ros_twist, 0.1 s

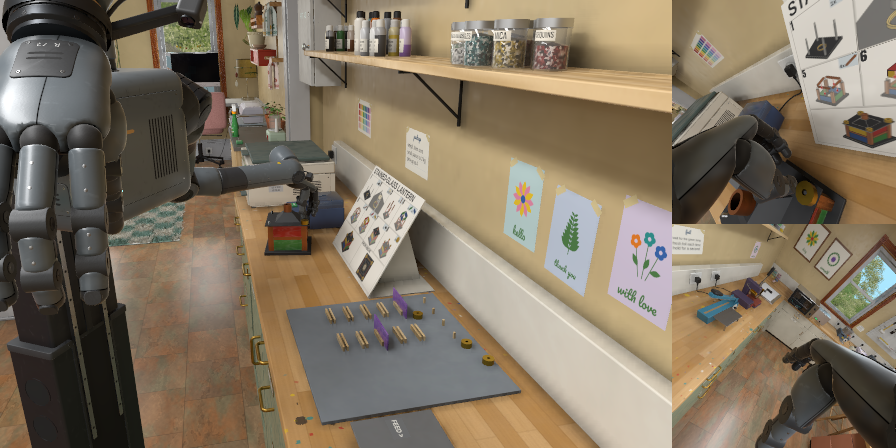R 478 -500 530, -1 0 -100, 50 -87 0, 96, tips 17 -13 122, 29 106 123, 6 107 125, -18 107 121. L 107 782 125, 0 0 -100, -16 -99 0, 25, tips 15 -27 124, 25 -68 125, 6 -68 125, -13 -40 66. Base. Camera 740 -763 660, -31 89 -32, 94 33 0

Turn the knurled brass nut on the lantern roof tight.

right_twist: {linear: {x: 0.000, y: 0.000, z: 0.000}, angular: {x: 0.00, y: 0.00, z: 0.00}}
right_gripper: {position: 0.096}
right_thumb: {thumb_x: 0.000, thumb_y: 0.000, thumb_z: 0.000}
right_index: {index_x: 0.000, index_y: 0.000, index_z: 0.000}
right_middle: {middle_x: 0.000, middle_y: 0.000, middle_z: 0.000}
right_ring: {ring_x: 0.000, ring_y: 0.000, ring_z: 0.000}
left_twist: {linear: {x: 0.048, y: -0.029, z: 0.000}, angular: {x: 0.00, y: 0.00, z: 0.00}}
left_gripper: {position: 0.024}
left_thumb: {thumb_x: 0.000, thumb_y: 0.000, thumb_z: 0.000}
left_index: {index_x: 0.000, index_y: 0.000, index_z: 0.000}
left_middle: {middle_x: 0.000, middle_y: 0.000, middle_z: 0.000}
left_ring: {ring_x: 0.000, ring_y: 0.000, ring_z: 0.000}
cmd_vel: {linear: {x: 0.000, y: 0.000}, angular: {z: 0.00}}
